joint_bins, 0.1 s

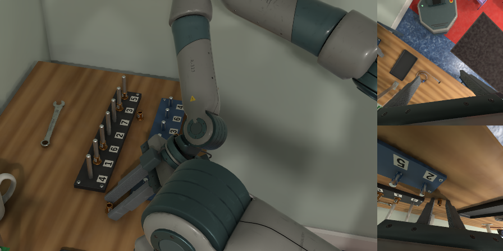R joints -56 110 19 136 15 -64 114, 541 -473 17, 68 -24 -69, 34 94 1, 36. L joints 105 2 -83 64 -80 103 -116, 666 -67 268, 0 0 -100, 0 100 0, 128. Torso joints 621. Camera 827 114 842, -46 -58 -67, -81 58 6

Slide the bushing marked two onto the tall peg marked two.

131 129 127 127 135 131 126 72 128 128 128 128 128 128 128 255 128
